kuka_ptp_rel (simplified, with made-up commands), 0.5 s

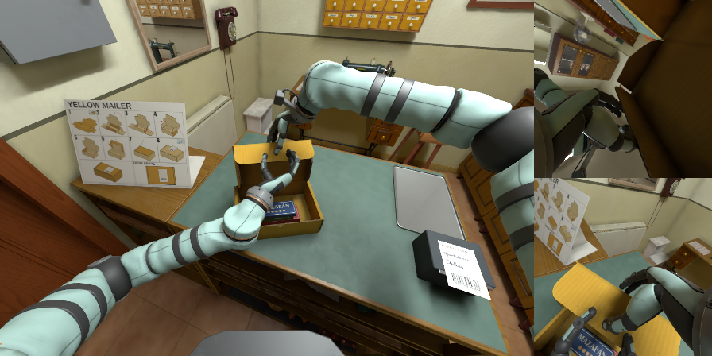R joints 96 47 -74 86 112 -71 80, 555 -19 234, -28 36 -89, 96 19 -23, 56, tips 12 5 104, 18 73 105, 3 74 105. L joints 43 26 -55 114 -33 -50 -2, 516 -27 228, 96 10 27, -8 99 -7, 47, tips 11 -10 105, 17 -70 105, 4 -71 105. Torso joints 274. Base. Head 0 40. Camera 126 -1 544, 70 0 -71, 0 -100 0

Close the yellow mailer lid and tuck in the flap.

R: PTP_REL {A1 -1.07, A2 -3.20, A3 -0.06, A4 -6.11, A5 5.26, A6 -3.10, A7 -3.97}
R: GRIP(56.6)
L: PTP_REL {A1 -2.89, A2 1.95, A3 -0.53, A4 6.70, A5 3.02, A6 -3.02, A7 -2.58}
L: GRIP(50.7)
L: SET_thumb({thumb_x -0.3, thumb_y 1.0, thumb_z -0.1})
L: SET_middle({middle_x 0.0, middle_y -1.6, middle_z -0.1})
